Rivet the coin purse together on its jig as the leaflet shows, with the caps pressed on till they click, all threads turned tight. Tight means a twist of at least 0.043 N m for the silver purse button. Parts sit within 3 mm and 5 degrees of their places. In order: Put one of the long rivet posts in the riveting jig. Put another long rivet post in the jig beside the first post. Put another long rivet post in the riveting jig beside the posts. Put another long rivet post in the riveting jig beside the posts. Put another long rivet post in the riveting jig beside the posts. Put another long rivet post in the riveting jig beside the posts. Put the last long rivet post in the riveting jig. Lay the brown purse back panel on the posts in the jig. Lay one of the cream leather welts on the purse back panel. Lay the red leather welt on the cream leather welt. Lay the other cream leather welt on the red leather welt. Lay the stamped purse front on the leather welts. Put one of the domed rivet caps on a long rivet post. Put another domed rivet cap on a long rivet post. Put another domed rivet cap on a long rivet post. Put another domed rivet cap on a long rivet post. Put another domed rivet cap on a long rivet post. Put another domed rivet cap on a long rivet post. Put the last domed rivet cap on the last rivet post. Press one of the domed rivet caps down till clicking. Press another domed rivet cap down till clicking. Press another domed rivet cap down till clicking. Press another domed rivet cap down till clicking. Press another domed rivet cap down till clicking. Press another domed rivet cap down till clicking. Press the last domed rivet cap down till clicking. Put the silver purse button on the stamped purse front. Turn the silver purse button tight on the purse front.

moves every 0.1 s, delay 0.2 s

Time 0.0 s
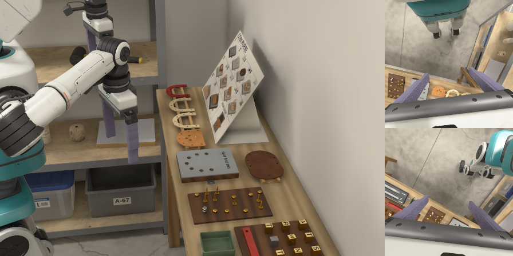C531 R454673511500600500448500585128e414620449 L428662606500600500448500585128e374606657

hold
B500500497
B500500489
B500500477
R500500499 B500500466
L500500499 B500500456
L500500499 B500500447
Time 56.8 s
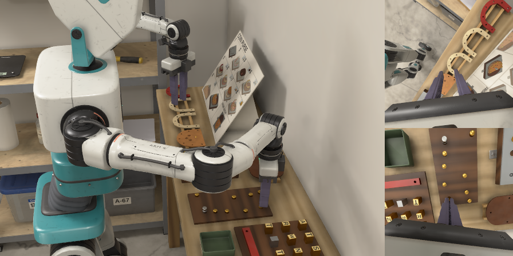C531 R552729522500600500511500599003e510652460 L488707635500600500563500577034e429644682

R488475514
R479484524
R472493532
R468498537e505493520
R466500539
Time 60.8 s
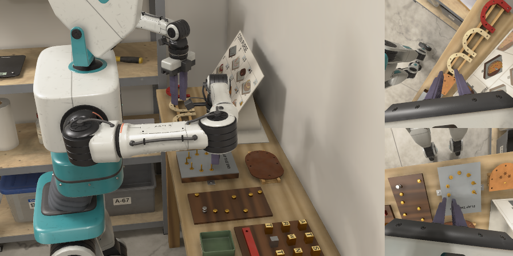C531 R519720564500600500516500599017e514646489 L488707635500600500563500577034e429644682

R520501505500519500527
R521501505500519500500
R521500506500519500511
R521500506500519500500
R521500505500519500512
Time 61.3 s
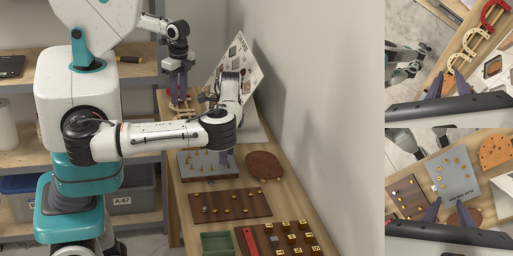C531 R529720566500600500547500588059e514647494 L488707635500600500563500577034e429643682

R521500505500519499500
R521500505500518499511
R522500505501518499500
R522500506501519500512
R521500506500519500500
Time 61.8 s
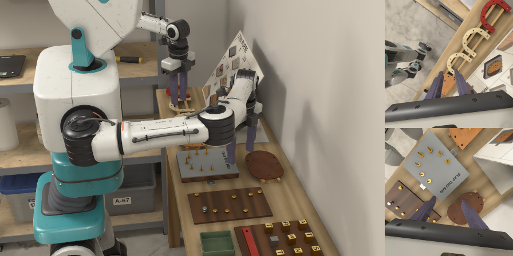C531 R541720569500600500575501566083e513648500 L488707635500600500563500577034e429643682

R520500506500519499511
R521500505500519499500
R519500504500518499511
R515501504500517500500
R512503504500514500503
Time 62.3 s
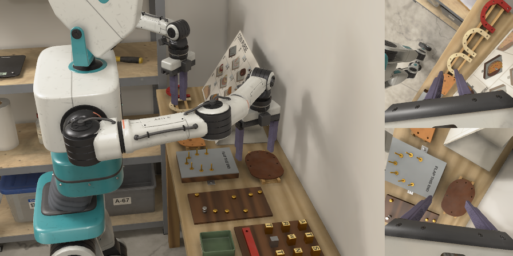C531 R552720571499600500594501535116e511649509 L488707635500600500563500577034e429643682

R510505503500509499500
R509509502500505499500
R507515502
R504515502
R502509500
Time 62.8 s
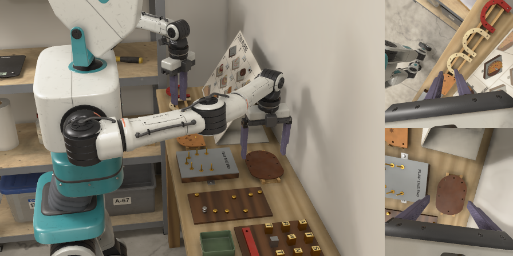C531 R558723573499600500599501516120e509653516 L488707635500600500563500577034e429643682

hold
hold
hold
R500506500
R500512499
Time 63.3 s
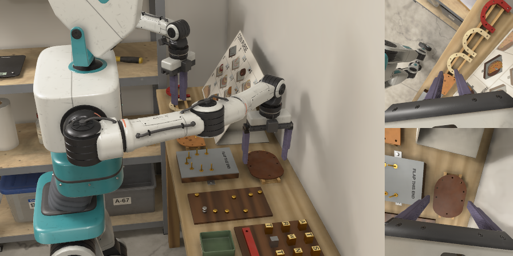C531 R559727573500600500599500517120e509654517 L488707635500600500563500577034e429644682

R500514499
R501511500
R500507501
hold
R500500500
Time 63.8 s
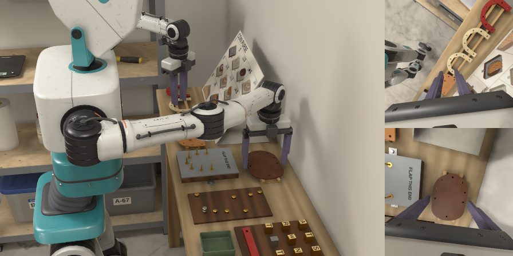C531 R559732573500600500599500516120e509657517 L488707635500600500563500577034e429644682

R500500500500499500460
R500499500500500500460
R500500500500500500460
R500500500500500500460
R500500500500500500490
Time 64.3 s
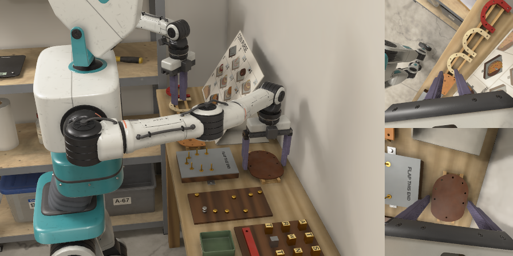C531 R559732573500600500599500517109e509657517 L488707635500600500563500577034e429644682

R500500500500500500490
R500499500500500500490
R500494500
R500486500
R496475500
R492469500500499500500
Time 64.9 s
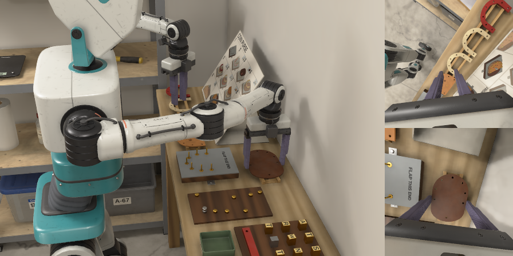C531 R559730573500600500599500517109e509655517 L488707635500600500563500577034e429644682

R491476500500496500500
R489487500500492500500
R489494500500488500500
R490496500500484500500
R488498500500482501500
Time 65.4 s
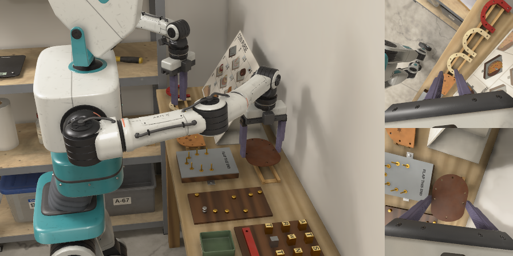C531 R554719573501600500596499528109e511649511 L488707635500600500563500577034e429644682

R485499501500482501500
R483500500500482501500
R482500500500482500500
R481500501500482500500e502495493
R481500501500482500500
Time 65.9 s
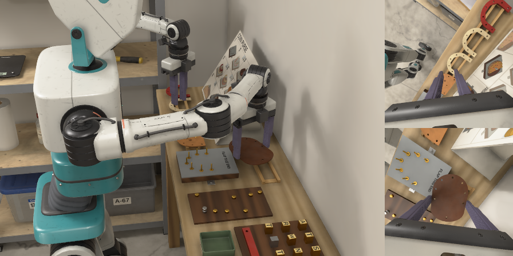C531 R545719573500600500581500559109e512648506 L488707635500600500563500577034e429644682

R481500500500481501500
R482500500500481501500
R482500500500482500500
R481500501500482500500
R481499501500482500500
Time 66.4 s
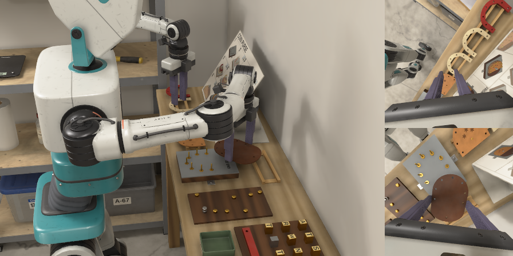C531 R535719574500600500555500583109e513647502 L488707635500600500563500577034e429643682

R482500500499482501500
R482500500499482501500
R481500501500482500500
R481500501500482500500
R482500500500482500500
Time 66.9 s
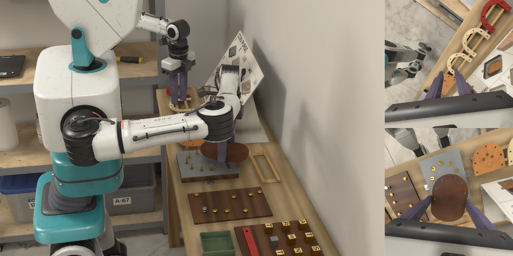C531 R525719575500600500524500597109e513646500 L488707635500600500563500577034e429643682

R482500500500482501500
R483500500500482501500
R487500500500485500500
R492501500500489500500
R494505501500494500500
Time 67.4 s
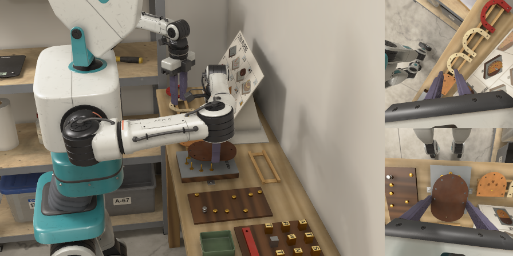C531 R516719575500600500491500600109e513646500 L488707635500600500563500577034e429643682

R494510501
R497508500
R499504500
hold
R500500500
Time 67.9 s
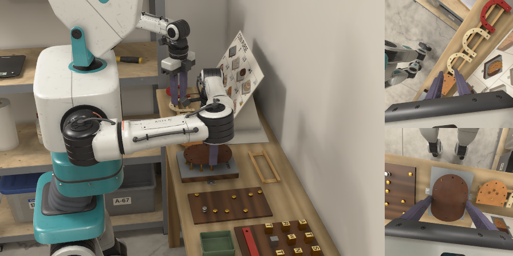C531 R514722575500600500486500599109e513648500 L488707635500600500563500577034e429643682

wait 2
R500501500
R501502500
R501504500
R500505500
R500505500
R500505500
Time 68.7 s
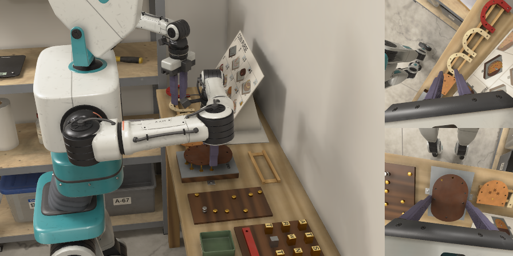C531 R514723575500600500486500599109e513649500 L488707635500600500563500577034e429643682

R500505500
R500504500
R500504500
R500505500
R500505500
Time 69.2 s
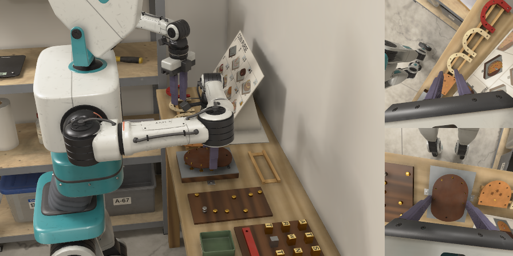C531 R514726575500600500486500599109e513650500 L488707635500600500563500577034e429643682

R500505500
R500505500
R500505500
R500504500
hold
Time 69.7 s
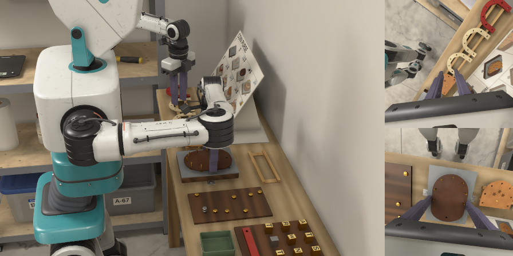C531 R514729575500600500486500599109e513652501 L488707635500600500563500577034e429643682

hold
R500501500500500500511
hold
hold
hold
hold
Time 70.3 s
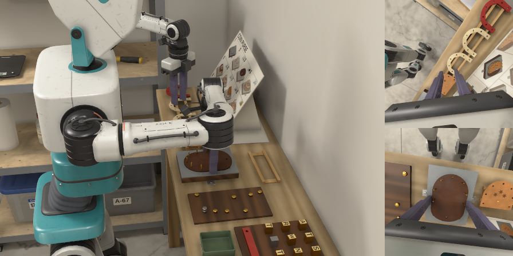C531 R514729575500600500486500599121e513652501 L488707635500600500563500577034e429643682

hold
R500499500 L500501500
R500494500 L501507500
R500486500 L501516500
R500474497 L500530500500500499500
R499466493500500500486 L500539500
R498470481500502500500 L500535500
